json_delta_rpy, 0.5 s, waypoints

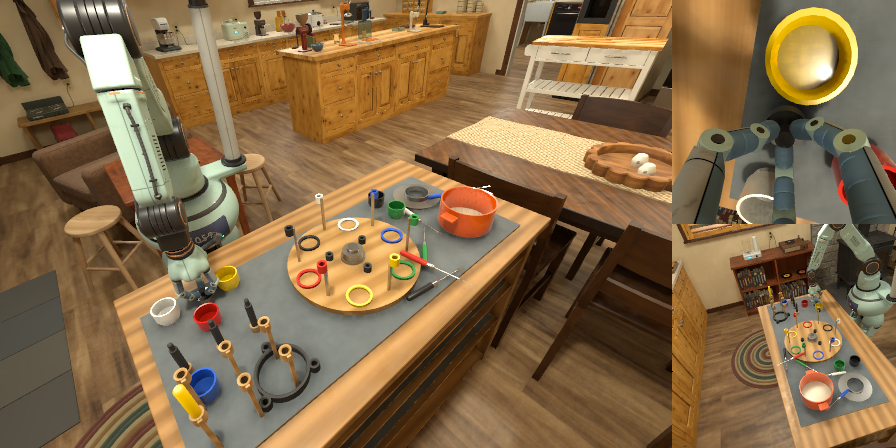R 320 -114 40, -11 3 -99, 95 -29 -12, 12, tips 0 -13 146, 13 7 146, -12 7 146. Base. Camera 973 -177 639, -62 49 -61, 65 75 -6

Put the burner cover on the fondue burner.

{"arm": {"position": {"x": 57.3, "y": 32.3, "z": 66.8}, "rotation": {"roll": 0.0, "pitch": -0.1, "yaw": 1.6}, "grip": 0.00, "thumb": {"thumb_x": 0.0, "thumb_y": 8.8, "thumb_z": -3.7}, "index": {"index_x": -11.4, "index_y": -6.5, "index_z": -6.2}, "middle": {"middle_x": 11.5, "middle_y": -6.8, "middle_z": -6.3}}, "base": {"forward": -0.1, "left": 0.0, "turn_left": 0.0}}
